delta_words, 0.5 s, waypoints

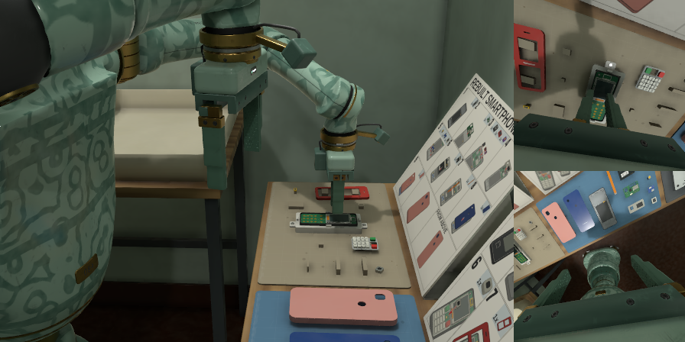R -31 267 669, 0 100 0, -32 0 -95, 110. L 144 529 1075, 0 100 0, -3 0 -100, 22. Base. Camera 575, -1 39 92, 100 2 0

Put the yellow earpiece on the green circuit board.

R left 1 away 1 tipaway 0 L left 29 up 5 away 63 ccw 35 close 9 B500500500
